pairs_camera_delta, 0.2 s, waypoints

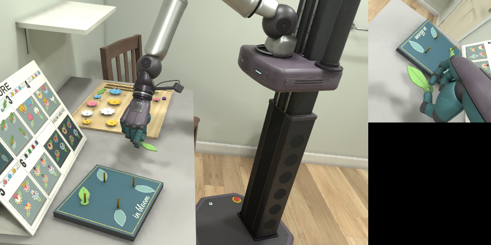R -135 66 972, -11 87 48, -19 46 -87, 6, tips 18 32 107, 18 60 108, 6 45 63, -10 43 56, -22 42 51. Base. Camera 1429, 11 -87 -48

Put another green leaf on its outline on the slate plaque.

position x=-1 y=+35 z=-66 rotation rx=+0.8 ry=-9.3 rz=-4.8 grip=-6 thumb thumb_x=+0 thumb_y=+7 thumb_z=-4 index index_x=+2 index_y=-9 index_z=-5 middle middle_x=+0 middle_y=+0 middle_z=+0 ring ring_x=+0 ring_y=-1 ring_z=+1 little little_x=+1 little_y=+0 little_z=+1 | base forward=+0 left=+0 turn_left=+0.0
